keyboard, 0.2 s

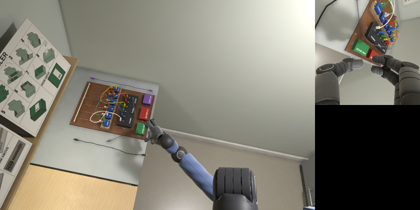R 115 1409 735, -32 71 63, -23 -70 68, 19, tips 0 -21 158, 15 20 160, -15 20 160. Base. Camera 1557, 10 83 55, 99 -12 0

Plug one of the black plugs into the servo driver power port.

> d1 f29 s36 k9 e2 l6
